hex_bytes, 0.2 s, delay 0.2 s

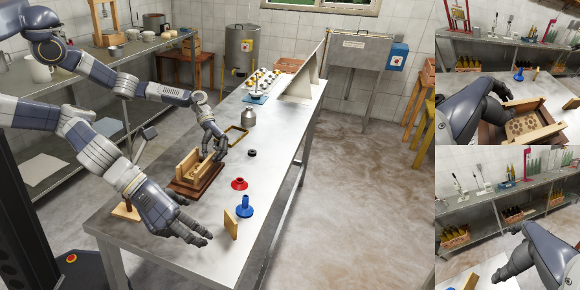R -43 481 474, 64 71 29, 42 0 -91, 96, tips 15 -11 123, 24 105 125, 6 106 125, -10 40 66, -22 39 59. L -15 593 878, -25 68 -69, -92 6 39, 18, tips 16 -28 124, 24 -61 125, 6 -61 125, -10 -43 56, -22 -41 51. Base. Camera 669, 1 53 85, 100 -1 0

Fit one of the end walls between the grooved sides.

80080080080080080000080080080080080080080080080080080080080080080094A74182F8A47E1748A8180080080080080080080080F802800800800805801820800800800
